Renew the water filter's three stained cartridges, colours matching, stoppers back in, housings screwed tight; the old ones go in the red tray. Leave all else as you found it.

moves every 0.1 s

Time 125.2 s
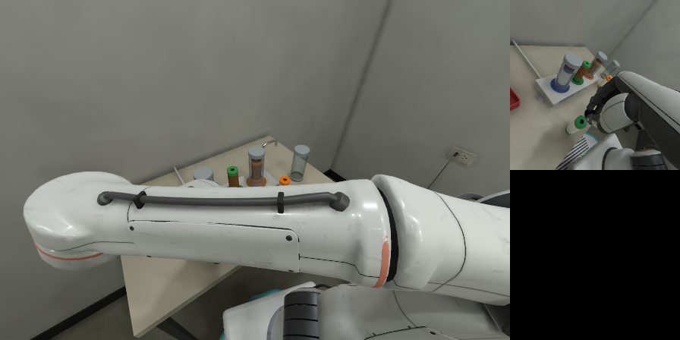C542 R466601317503600508553492585004t521554676i534580678m508580677r486560580l469560572e552532265

R501510498498503499500
R501507500
R501505500
R501503500500500500500t501522492i497487495m500490496r500501499
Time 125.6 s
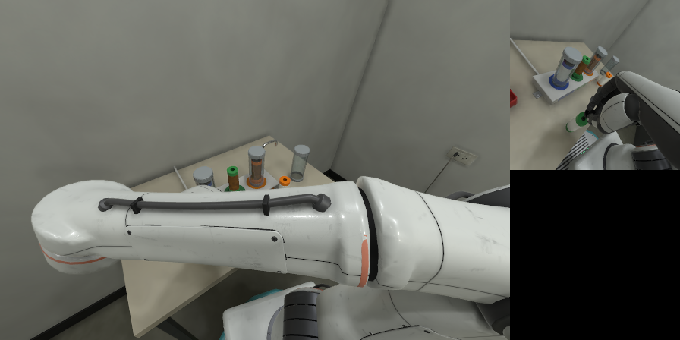C542 R467605317504600506556493583004t521554676i534580678m508580677r486560580l469560572e551531265

R501502500
R500502500
hold
hold
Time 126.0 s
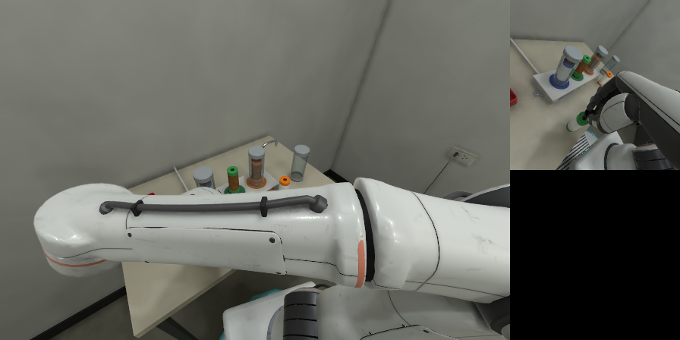C542 R467606316504600506556492583005t521554676i534580678m509580678r486561579l469560572e550531265

hold
R501506501
R500511501
R500512501
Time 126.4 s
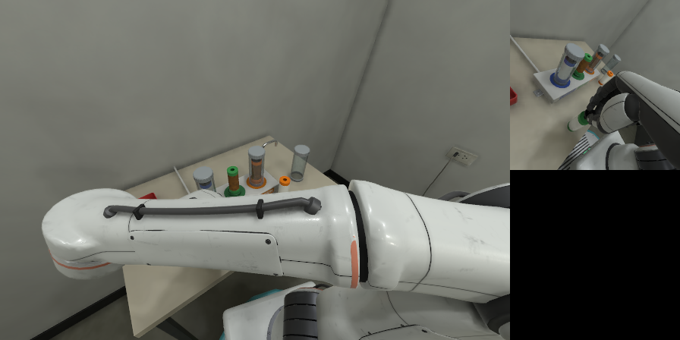C542 R466609317504600506556492582005t521554676i534580678m509580678r486561579l469560572e550531265

R501509500
R501506500
R501505500
R501505500
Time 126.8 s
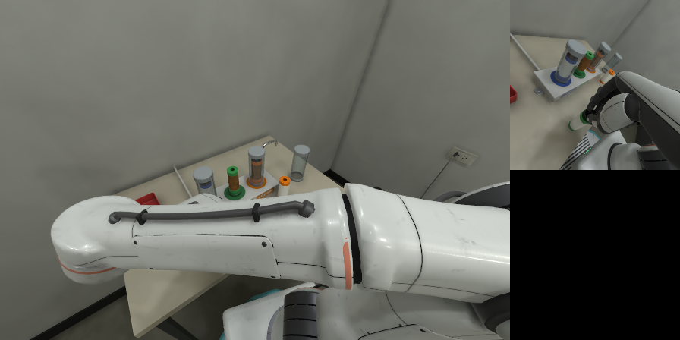C542 R466612317504600507556492582005t521554676i534580678m509580678r486561579l469560572e549531265

R501506500
R500507500
R500507500
R501506500
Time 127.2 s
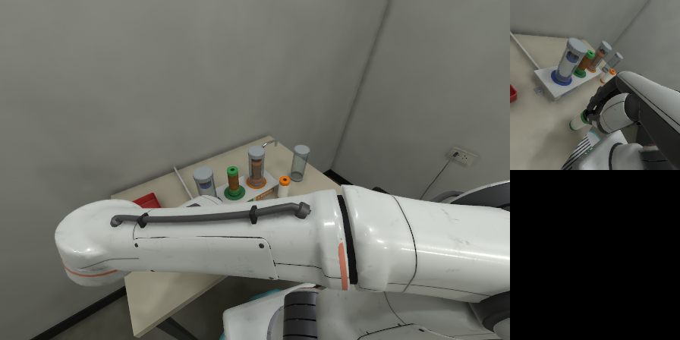C542 R466613317504600507556492583005t521554676i534580678m509580678r486561579l469560572e549531265

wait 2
R500501500t502517494i498490496m499492496
R500499500t501506499i499497499m500497499
Rt500499500i500501500m500501500
R501499500t500499500i500501500
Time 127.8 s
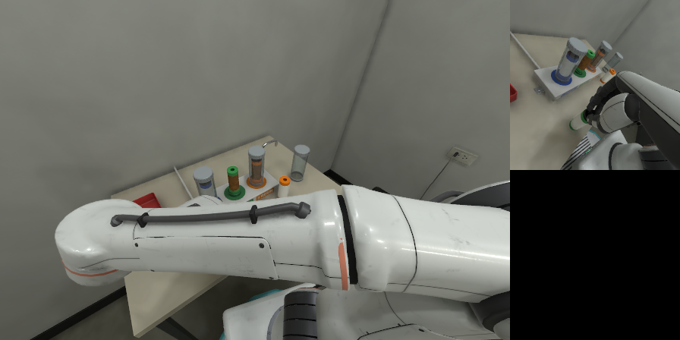C542 R466614317504600507556492583007t521552676i534581678m509581678r486561579l469560572e549531265

Rt500499500i500502500m500502500
R501499500t500499500m500502500
hold
Ri500501500
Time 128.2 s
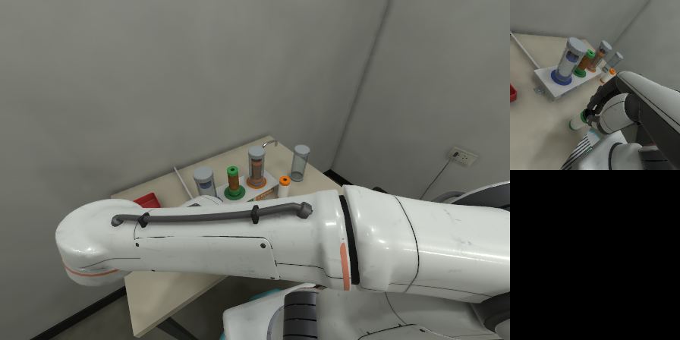C542 R467613317504600506556492583011t521551677i534583678m509583678r486561579l469560572e549531265

R500499501
hold
hold
hold
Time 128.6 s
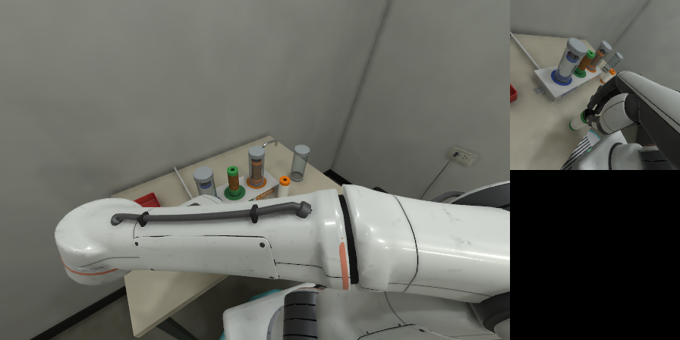C542 R466613317504600506556492583012t521551676i534584678m509583678r486561579l469560572e549531265

R502494501496500503500t500495500i500504500m500505500r500499502l500499502
R502487502493499505500t500489500i500510500m500511500r500498506l501497504
R502479502495496503500t501484500i500515500m500515500r500498505l501497508
R500474503498492501500t501483500i500516500m500516500r500498509l501499504
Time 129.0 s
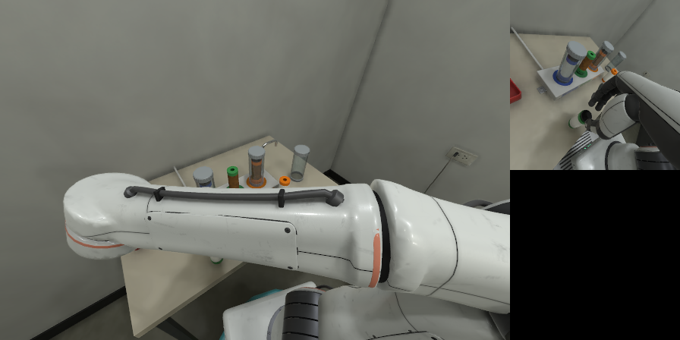C542 R467607317499600499553501585038t521537677i534597678m509597678r486559585l469557579e553532263

R496466508500488500500l500500502
R494460516500485500500r500499507l500500502
R492462527500484500500r500500503
R491469536501483500500r500500502l501500502
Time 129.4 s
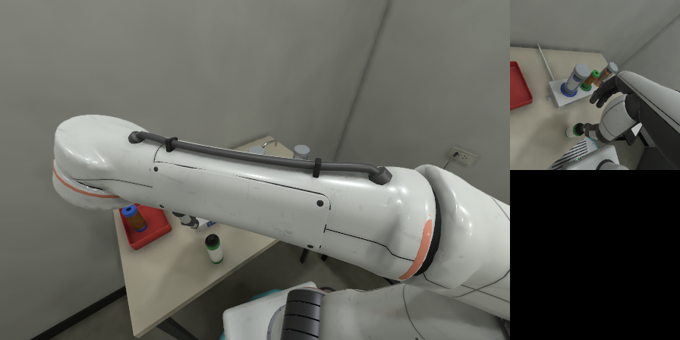C542 R463591326500600499532501595054t521529676i534604678m509605678r486557593l469557581e555533260

R493476543501483501500l501500502
R497482546501483501500l500500502
R501487548501483501500l500500502
R505491550502483501500l500499502
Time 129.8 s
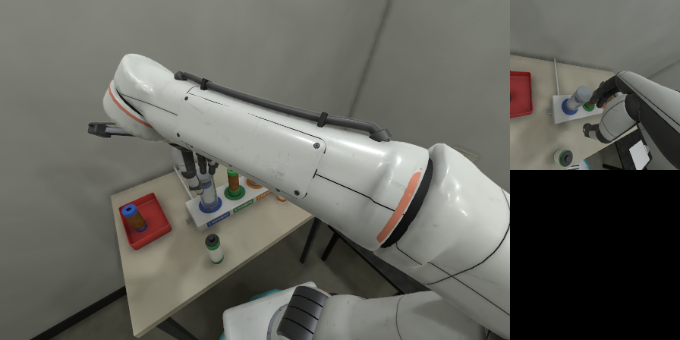C542 R462584343501600497509502600055t521528676i534604678m509605678r486557593l469557583e548532254

R510496549502484502500
R515500548502484502500l501499501
R520505546502483501500
R523512543502483501500
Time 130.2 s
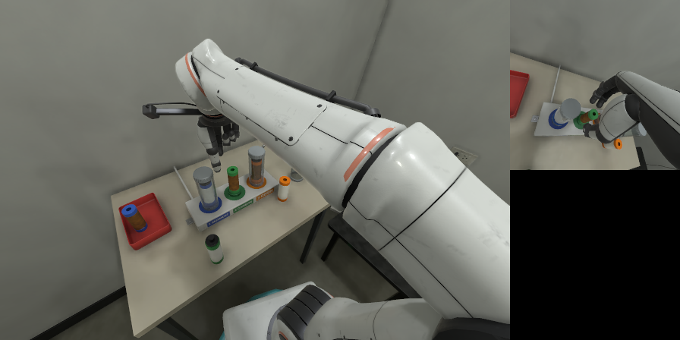C542 R469584366501600497479503598055t521528676i534604678m509605678r486557594l470555585e539531251

R524522536502484502500
R522532529502484501500
R516537518502486501500
R509537508501488501500
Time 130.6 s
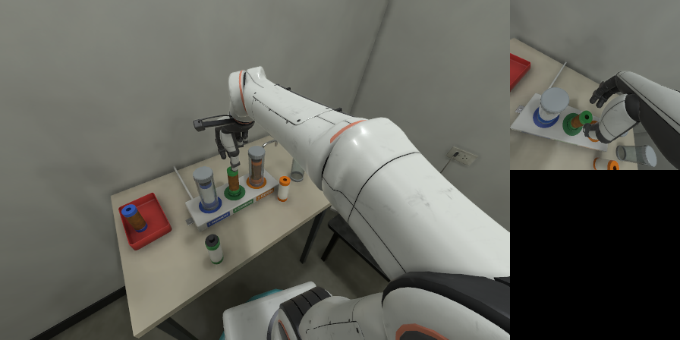C542 R477597377500600499457501590055t521528676i534604678m509605678r486557594l470555585e532529253

R504531502501492501500
R501524500
R500517499
R501512498500500500500
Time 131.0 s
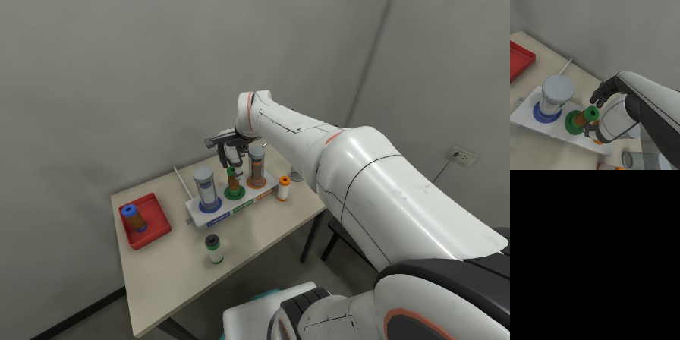C542 R477607377500600499452501588055t521528676i534604678m509605678r486557594l470555585e530529254

R501506499
hold
hold
Rt500503500i500497500m500497500
Rt500505500i500495500m500495500
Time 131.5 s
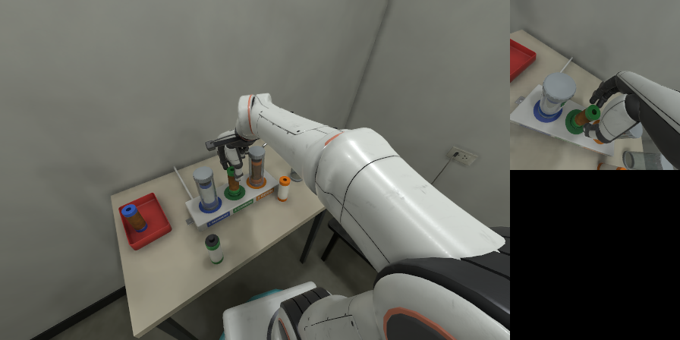C542 R477608377500600499452501588051t522530676i534603678m509603678r486557594l470555585e530529254

Ri500495500m500495500
Rt500504500i500494500m500495500
Rt500503500i500495500m500495500
Rt500504500i500494500m500495500
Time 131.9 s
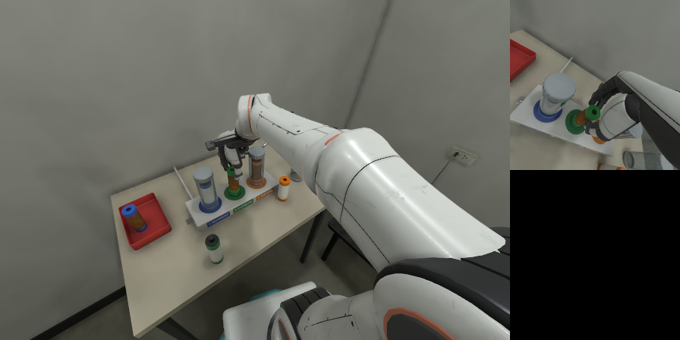C542 R477608377500600499452501588039t522535677i534596678m509596678r486557594l470555585e530529254

Rt500504500i500494500m500495500
Rt500504500i500499500m501500500
Rt500504500m500501500
Rt500506499i499494499m500496499l500500499
Rt501520494i498486496m499488496r500500496l500501497
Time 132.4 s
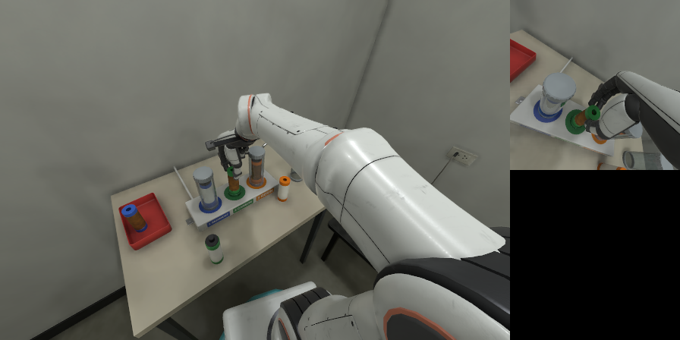C542 R477608377500600499452501588035t522538677i534594678m509595678r486557594l470555585e530529254

Rt503534488i497480494m499482493l501500496
R500498500t504537486i497479493m499482492r500500496l501501496
R500494500t504537487i497478493m500482493r500500496l501501496
R500488500r499500496
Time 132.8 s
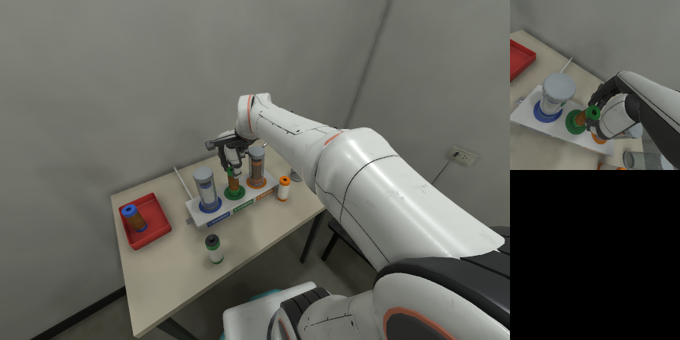C542 R477608377500600499452501588029t521541676i534592678m508592677r486557588l470557579e530529254

R498481501r499501496l500501497
R493478505501499500500i496479493r500501496l500501497
R480478513
R466485520500498500500r500501496l500501497
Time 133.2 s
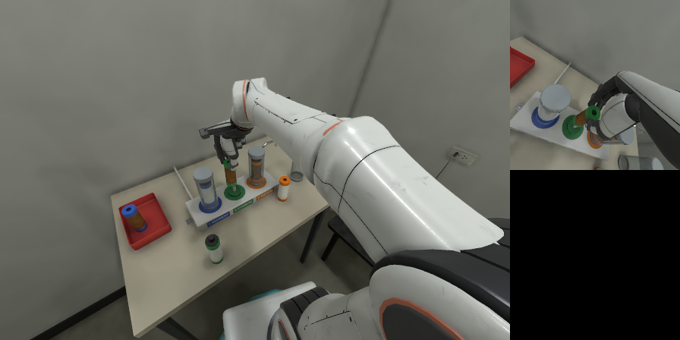C542 R473599380500600500451500587029t521540676i534591678m509592678r486558583l470558575e530529258

R455494522
R451497519500499501500
R448496514500498501500t505537486r499502499l500501499
R448496508
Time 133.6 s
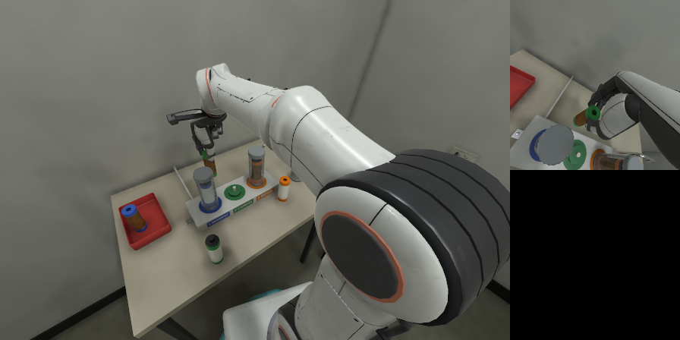C542 R452597388501600499449502586029t521540676i534591678m509592678r486559580l469559573e523528273

R448498502501499501500
R448498496501498501500r500502499
R448498490
R450499485
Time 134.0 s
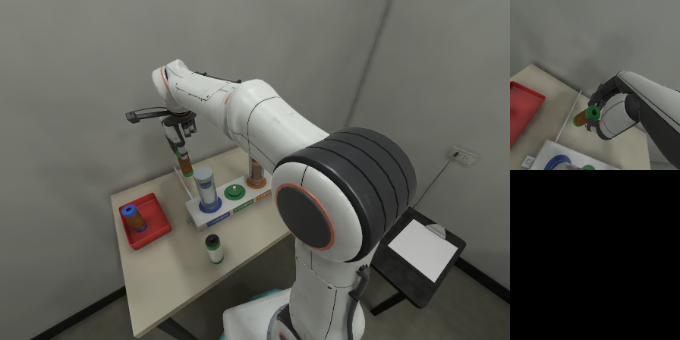C542 R429596387501600499447502585029t521541676i534591678m509592678r486561580l469560573e515529282

R451501479501498502500
R454502474
R458504469500498501500
R462507466
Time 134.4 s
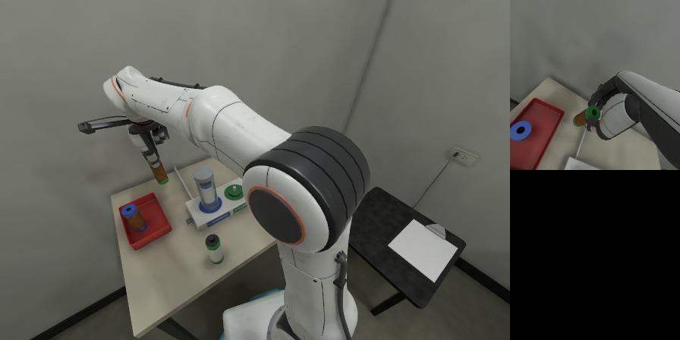C542 R408597377501600499445501584029t521541676i534591678m509592678r486561580l469560573e508531285

R469511467500498501500
R476512471
R486514480t506537487
R493515487
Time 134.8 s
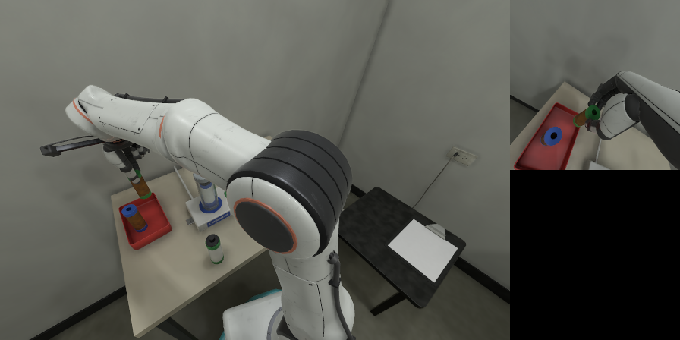C542 R397603365501600500444500583029t521540676i534591678m509592678r486561580l469560573e505531283

R498513493499499501500
R500509497
R501504499
hold
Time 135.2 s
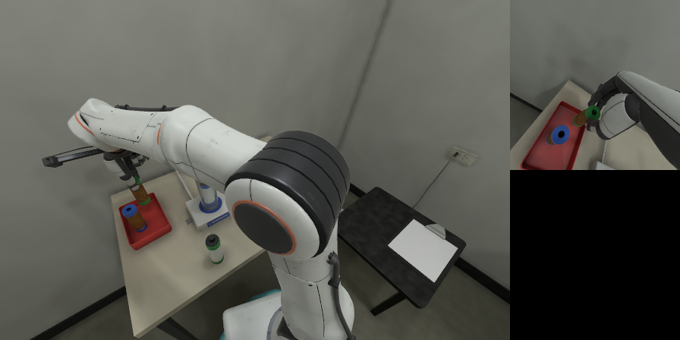C542 R396608363500600499443501582029t521540676i534591678m509592677r486561580l469560573e505531283

hold
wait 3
R502498500
hold
hold
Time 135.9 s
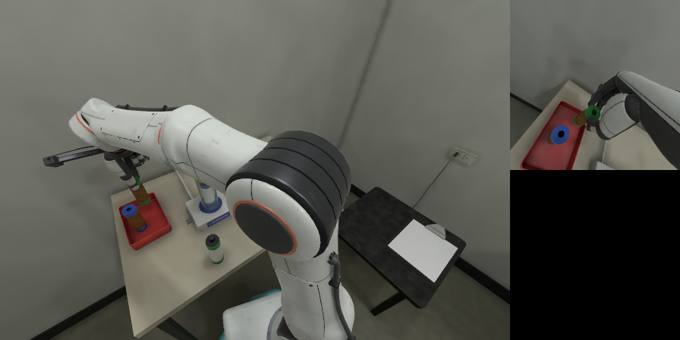C542 R396607363500600499443501582029t521540676i534591678m509592677r486561580l469560573e505531283

hold
R501509499
R501519499
R501521499
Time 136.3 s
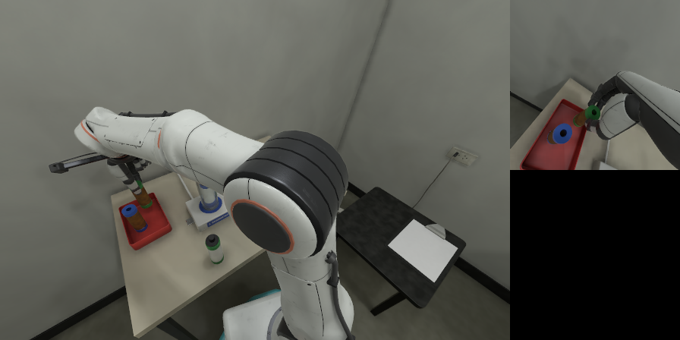C542 R396612363500600499443501582029t521540676i534591678m509592677r486561580l469560573e505531283

R501515500
R501511500
R502508499
R502506499
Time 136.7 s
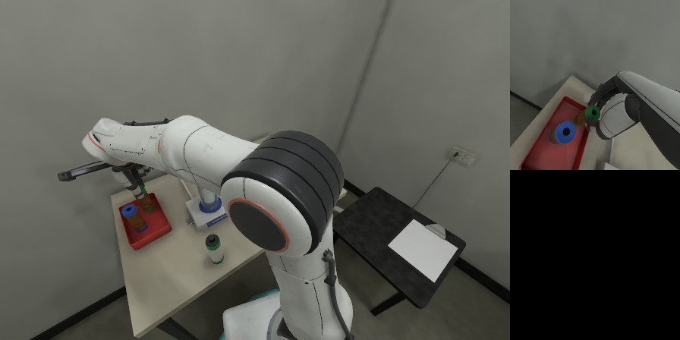C542 R396618363500600499443501582029t521540676i534591678m509592677r486561580l469560573e504532284

R501503500t507537487
R501503500
R501502500
R501501499
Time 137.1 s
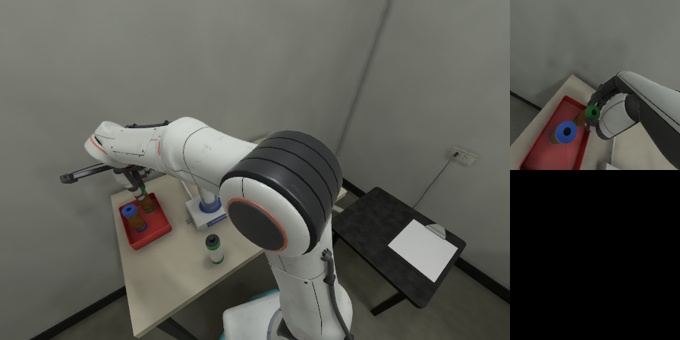C542 R396620363500600499443501582029t523540676i534591678m509591677r486561580l469560573e504532284

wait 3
Rt502520495i498489497m499491497
R501499500t500499500i500499500m500499500
Ri500501500m500501500
R501499499t500499500i500502500m501502500
Rt500499500i500502500m500502500
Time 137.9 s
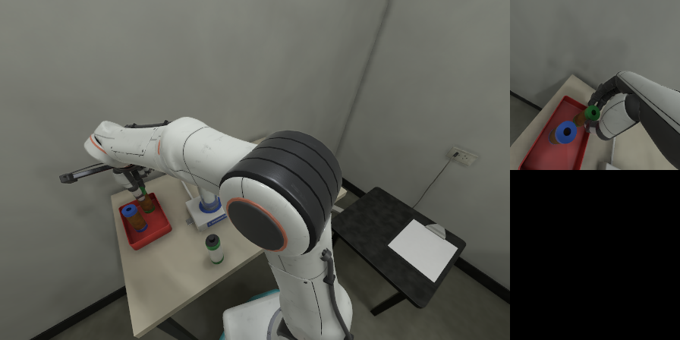C542 R396619363500600499443501582034t522538677i535593679m509593678r486561580l469560573e504532284

Rt500498500i500502500m500502500
R501498500t500493500i499509500m500509500r500497504l501497503
R501496500t500491500i499511500m500512500r500496505l500498504
R501486500500503500500t499493500m500508500r500497509l501497508
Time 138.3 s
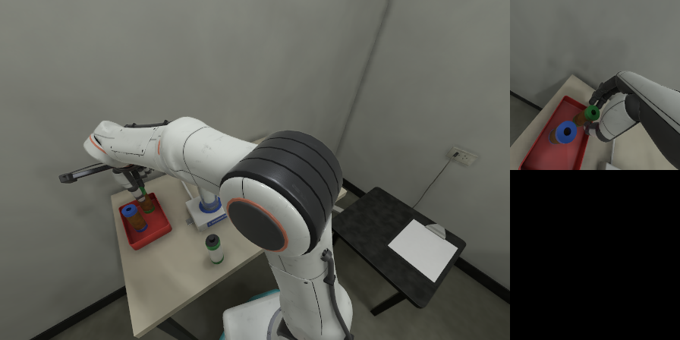C542 R396619363500600499443501582045t522533677i534600679m509600678r486559582l469558574e504532284

R503475499500506500500i500503499r500499507l500499505
R509467494500510500500r500500506
R518467488500514500500r500500503l501500502
R527474482501516500500r500500503l501500502
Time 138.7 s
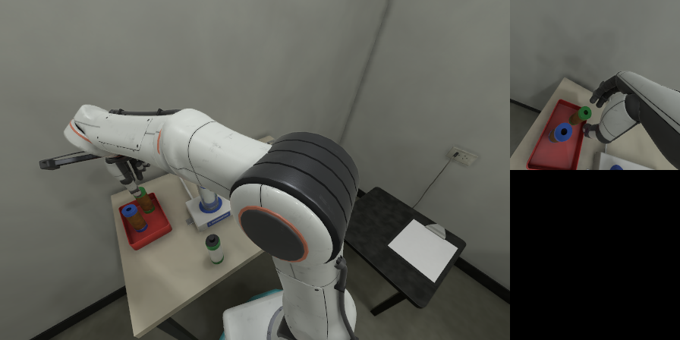C542 R399609361499600499453501588056t521528677i534605678m509605678r486557591l469556580e508530281

R535484478500516499500r500500503l501500502
R538490475500516499500r500500502l500500502
R538494475500516499500
R539497475499516498500l501499502
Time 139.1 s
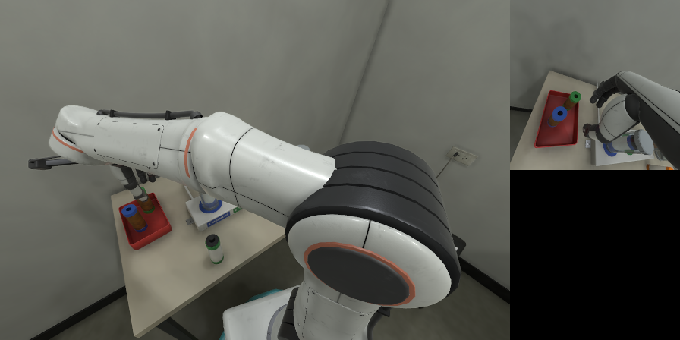C542 R415602351498600500479499598056t521528677i534605678m509605678r486557594l469556584e520528272

R540498475499517498500
R540499475499517498500t500501500
R539500474499516498500
R539501475499516498500
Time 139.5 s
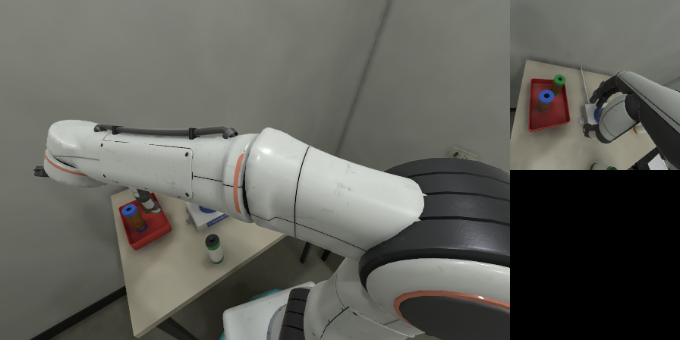C542 R431601340498600500504500600055t521528677i534605678m509605678r486557594l470555585e531528267

R539501475499517498500
R539502475499517498500
R539503475498516498500
R539504476498516498500
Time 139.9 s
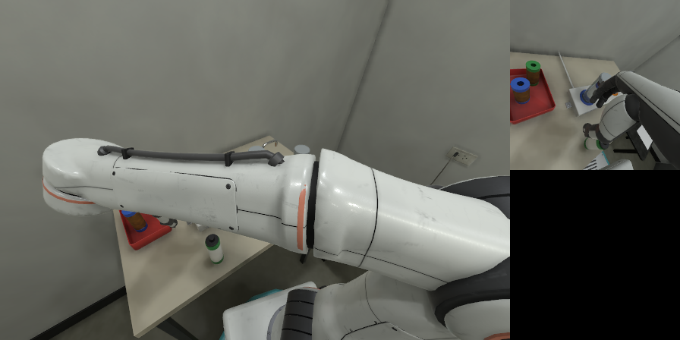C542 R448602329498600501529500596055t521528677i534605678m509605678r486557594l470555585e542529264

R537505477499516498500
R534506479499515498500
R529506482499512498500
R522506486498509498500
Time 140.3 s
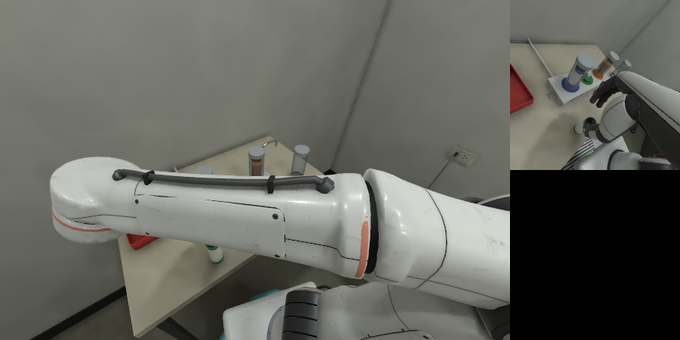C542 R462604320498600501549500587055t521528677i534605678m509605678r486557594l470555585e551532263

R516507490499507499500
R510507494499505499500
R505507497499503499500
R502506499
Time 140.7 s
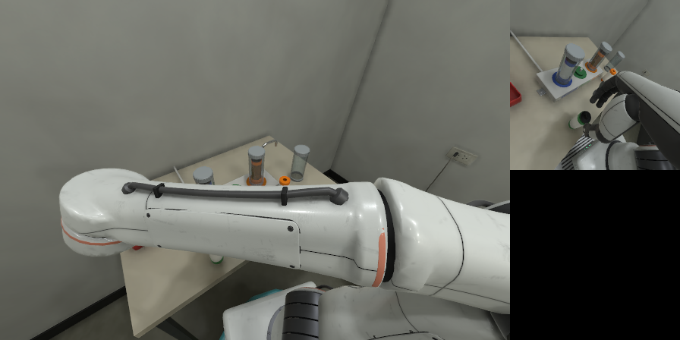C542 R467607317498600500556501583055t521528677i534605678m509605678r486557594l470555585e553532263

R501505500
hold
R501501501
hold
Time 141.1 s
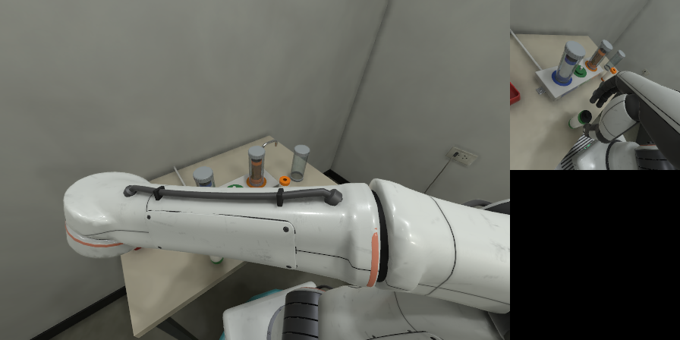C542 R467608317499600500556501583055t521528677i534605678m509605678r486557594l470555585e553532263

hold
hold
hold
R500500500
hold
R500500501
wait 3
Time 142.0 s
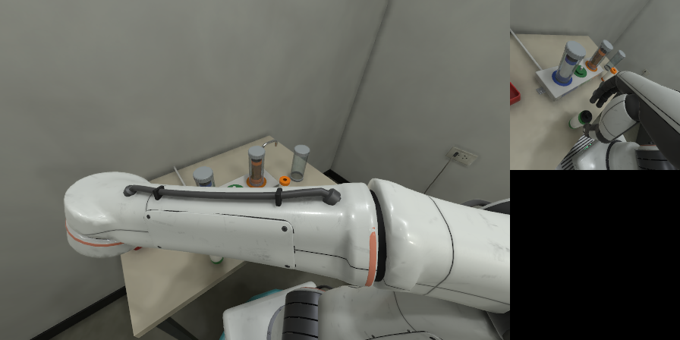C542 R467608317499600500556501583055t521528677i534605678m509605678r486557594l470555585e552532263

R501510500
R500520501
R500522501
R501518500
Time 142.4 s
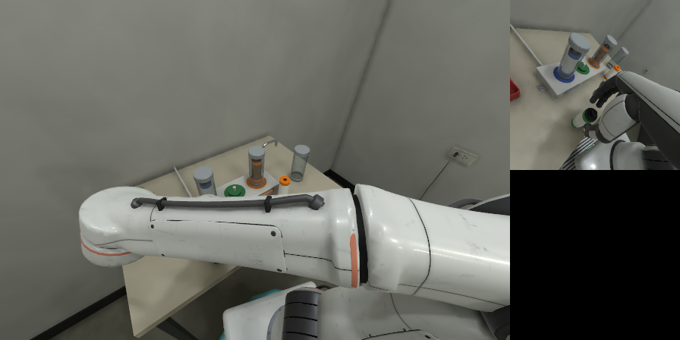C542 R466615317499600500556501583055t521528677i534605678m509605678r486557594l470555585e551532263

R501513500500501500500
R501510500
R501506500
hold
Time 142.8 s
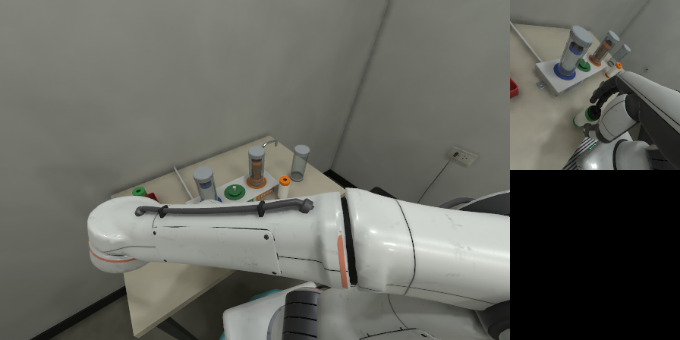C542 R467620317500600500557500582055t521528677i534605678m509605678r486557594l470555585e550531263

hold
hold
Rt500505500i500496500m500495500
hold
Rt500504500i500496500m500495500
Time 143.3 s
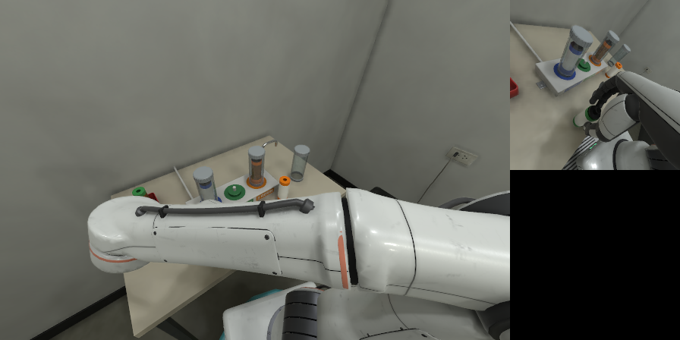C542 R467620317499600500557500583048t522532677i534602678m509601678r486557594l470555585e550531263

Rt500504500i500496500m500495500
Rm500495500
Rt500504500i500496500m500495500
Rt500504500i500496500m500495500
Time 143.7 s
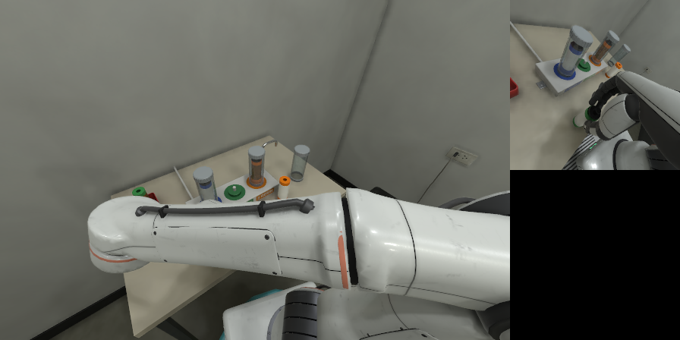C542 R467620317499600500557500583037t522537677i534597678m509594678r486557594l470555585e550531263

Rt500504500m500495500
Rt500499500i500496501m500500499
Rm500501500
Ri500495500
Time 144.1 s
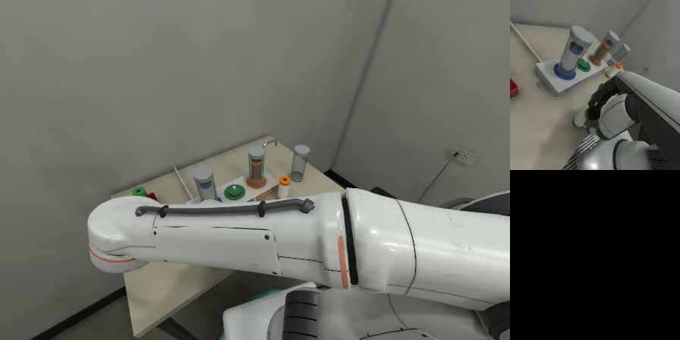C542 R467620317499600500557500583036t522536677i534593679m509594678r486557594l470555585e550531263

Rt500502500i500498500m500499500
Rt501516497i499493498m500493498r500500497l500501498
Rt502525494i498489497m499489496r500500496l501500496
R500495501500499500500t502521495i498490497m499491497r500500496l501501496
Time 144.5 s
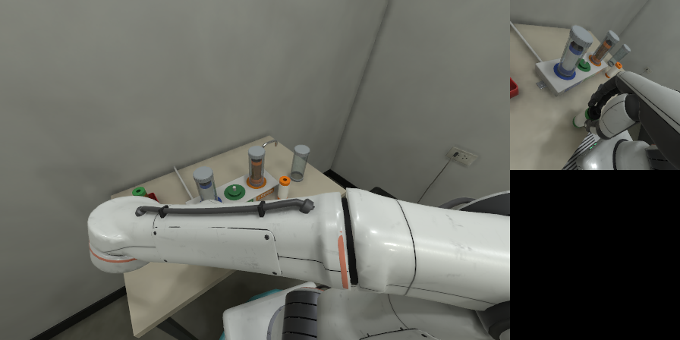C542 R467620317500600500556500583031t521539677i534591678m509593678r486557591l470556582e550531263

R500486501500498500500t502523493i498488496m499490496r500500496l501501496
R500475501500496500500t503527492i498486495m500488495r500500496l501501496
R500464501500492500500r500500496
R498456505500489500500t503530490i498484495m500486494r500501496l500500497
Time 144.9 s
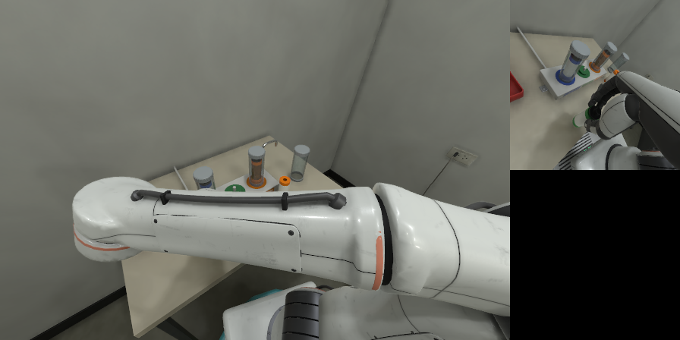C542 R466608318500600500549500587031t521539676i534591678m509592678r486557586l471557577e554533263

R496452512500488500500t503534488i497482494m499484493r500501496l500500497
R494451520500487500500t504538487i497481494m499483493r499501496l500501497
R492453526500487500500r499501497l500501497
R492458531500487500500l500501498
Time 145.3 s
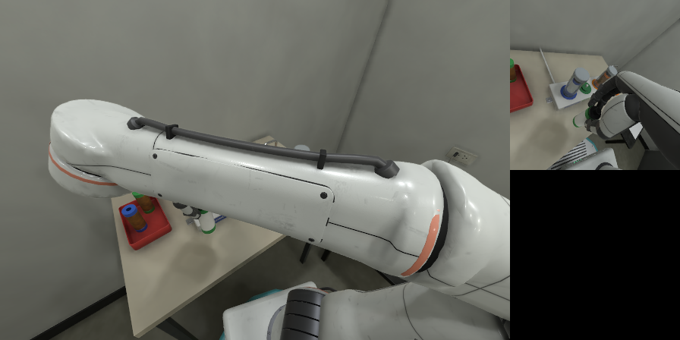C542 R464589325500600499533501594030t521540676i534591678m509592677r486558582l470558574e555533259

R494461535501487501500r500502498l500501499
R497462538501487501500
R500463541501487501500
R503466542501487501500t504537486r499502499l500501499
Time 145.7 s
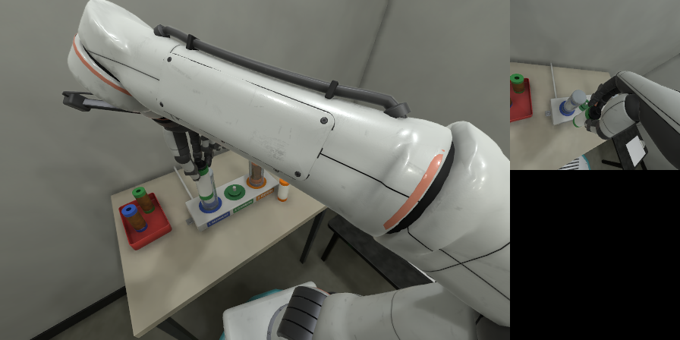C542 R462571344500600498511502599030t521540676i534591678m509592677r486560580l469559573e547532255

R507469544502487501500
R511474545502487501500
R516479548502487501500
R520493546502488501500
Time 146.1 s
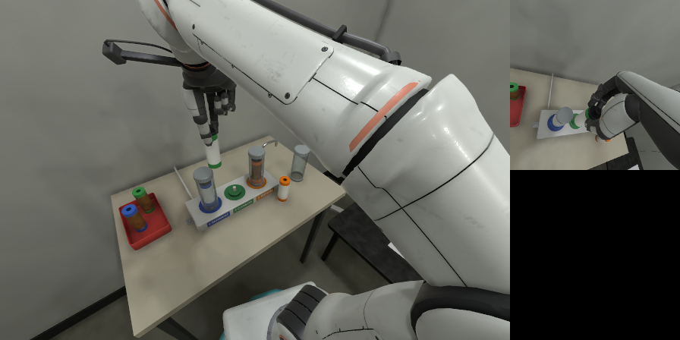C542 R467560363500600498490502600030t521540676i534591678m509592678r485561579l469560572e537530256

R524511541501488501500
R523529534501487501500
R518543523502487501500
R512550512502488501500
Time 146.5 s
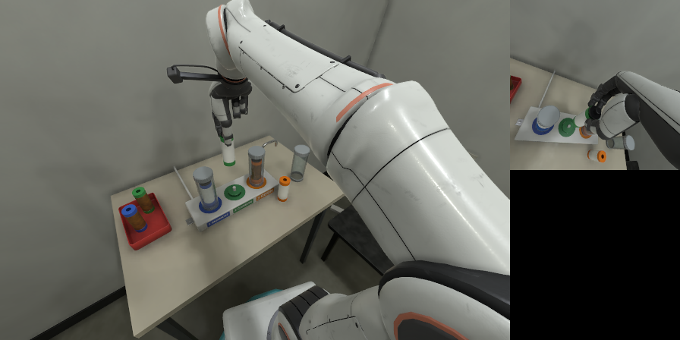C542 R475571375500600498472502596030t521540676i534591678m509592678r485561579l469560572e532529255

R507552505501488501500
R504548502501489501500
R502540500501491501500
R501530499501494501500
